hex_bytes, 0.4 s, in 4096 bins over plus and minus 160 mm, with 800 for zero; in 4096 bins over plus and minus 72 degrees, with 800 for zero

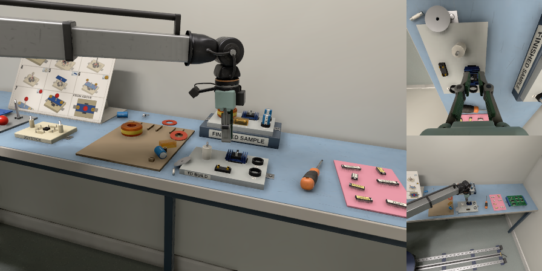R 85 306 760, 9 100 -2, 27 0 96, 17. Base. Camera 388, 2 38 93, 100 -6 0

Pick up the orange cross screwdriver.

8078027FC800817805D2C800800800
